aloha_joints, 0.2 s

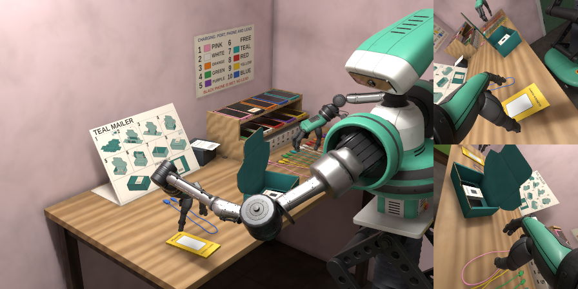R joints 23 85 -29 111 101 -42 -38, 464 -314 132, 14 1 -99, 64 77 10, 63, tips 15 8 124, 24 85 125, 7 86 125, -10 40 66, -21 39 59. L joints 46 49 -28 72 91 -93 -78, 508 332 97, -1 1 -100, -8 100 1, 96, tips 15 12 123, 24 -106 124, 7 -106 125, -10 -40 66, -21 -39 60. Torso joints 278. Base. Camera -426 1379 921, 58 -73 -38, -79 -62 -2
[0.804, 0.847, -0.481, 1.254, 1.581, -1.618, -1.366, 1.00, 0.015, 0.012, 0.123, 0.024, -0.106, 0.124, 0.007, -0.106, 0.125, -0.010, -0.040, 0.066, -0.021, -0.039, 0.060, 0.404, 1.475, -0.504, 1.940, 1.765, -0.737, -0.664, 0.65, 0.015, 0.008, 0.124, 0.024, 0.085, 0.125, 0.007, 0.086, 0.125, -0.010, 0.040, 0.066, -0.021, 0.039, 0.059, 0.278, 0.000, 0.000, 0.000]

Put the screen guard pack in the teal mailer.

[0.785, 0.816, -0.495, 1.189, 1.563, -1.589, -1.431, 1.00, 0.015, 0.012, 0.123, 0.024, -0.105, 0.124, 0.006, -0.107, 0.125, -0.010, -0.040, 0.066, -0.021, -0.039, 0.060, 0.404, 1.475, -0.504, 1.940, 1.765, -0.737, -0.664, 0.65, 0.015, 0.008, 0.124, 0.024, 0.085, 0.126, 0.007, 0.086, 0.125, -0.010, 0.040, 0.066, -0.021, 0.039, 0.059, 0.278, 0.000, 0.000, 0.000]
